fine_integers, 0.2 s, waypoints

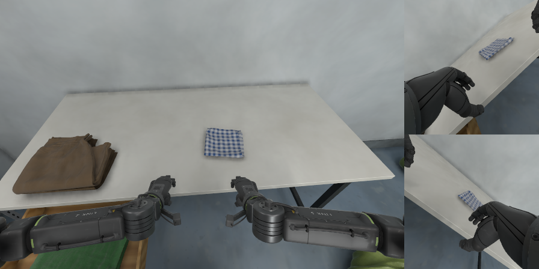R 411 -107 880, 24 10 -97, 97 7 24, 44, tips 12 11 105, 18 67 105, 3 68 105, -11 67 103, -23 69 92. L 414 109 879, 23 -11 -97, -97 6 -24, 44, tips 13 -11 104, 18 -67 105, 3 -68 105, -11 -67 102, -23 -70 92. Base. Head 0 46. Camera 127 7 1454, 70 0 -71, 0 -100 0
41092,-10716,87979,20451,22104,3532,4390,1241,1098,10456,1786,6733,10538,323,6762,10542,-1058,6746,10259,-2318,6928,9191,41422,10902,87894,-20512,22175,-3665,4360,1295,-1119,10426,1806,-6707,10547,321,-6770,10528,-1092,-6747,10229,-2265,-6987,9203,0,0,0,14,7982

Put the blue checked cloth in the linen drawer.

41588,-11075,87677,20497,22147,3540,4412,1253,1074,10455,1783,6752,10539,326,6771,10540,-1055,6764,10261,-2315,6946,9188,41922,10515,87697,-20517,22194,-3575,4380,1309,-1096,10426,1803,-6726,10548,324,-6777,10524,-1089,-6766,10231,-2270,-7002,9201,4122,-2799,-248,11,7981
